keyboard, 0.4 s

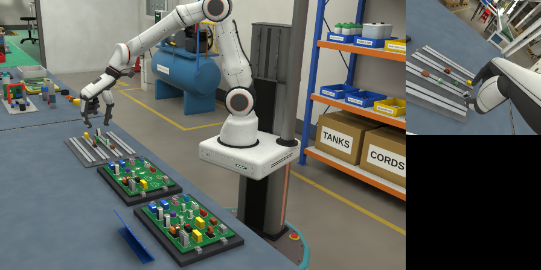R -406 532 1559, 1 100 0, -88 1 -47, 27, tips 21 33 177, 22 100 178, 9 61 105, -14 57 94, -30 55 85. Base. Camera 605, 1 35 94, 100 -3 0

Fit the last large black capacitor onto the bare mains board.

> f7 w1 e2 x3 thumb 0 5 0 index -1 -4 0
